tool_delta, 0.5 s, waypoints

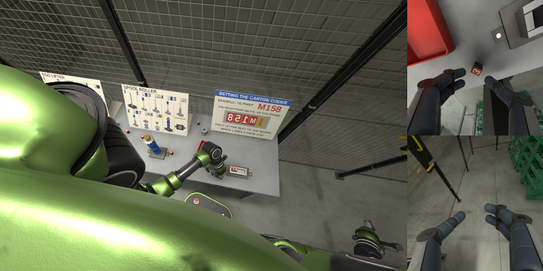R 748 798 -87, 81 58 5, -1 11 -99, 35, tips 0 -26 146, 12 25 147, -12 26 147. L 54 895 213, -15 99 1, 72 12 -68, 34, tips 0 26 145, 12 -25 146, -12 -25 146. Base. Head 26 63. Camera 952, 0 89 45, 100 0 0

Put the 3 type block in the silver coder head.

R500500500500500500501i500500500m500500500 L501503517499499500496t500497500i500503500m500504500 B500500500 E500500
